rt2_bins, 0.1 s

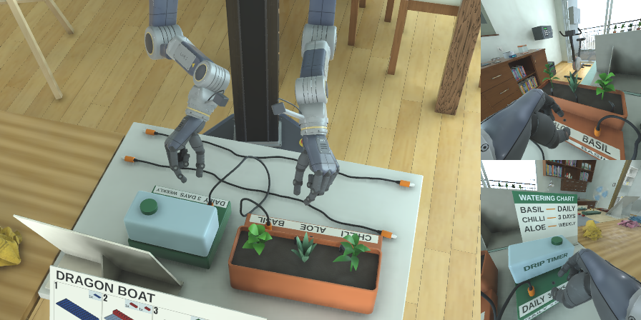R 609 -130 877, 52 20 -83, 49 -87 10, 13, tips 15 27 125, 15 66 125, 6 44 75, -10 40 66, -21 39 59. L 683 133 893, 40 -34 -85, -83 -54 -17, 12, tips 15 -27 124, 15 -66 126, 7 -43 74, -10 -41 65, -21 -39 59. Base. Camera 1593 76 2045, -66 -6 -75, -4 100 -5

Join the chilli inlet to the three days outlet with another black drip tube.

0 122 120 125 115 138 134 221 128 128 128 128 128 128 128 128 128 128 128 128 128 128 128 130 136 125 144 129 121 222 128 128 128 128 128 128 128 128 128 128 128 128 128 128 128 128 128 128
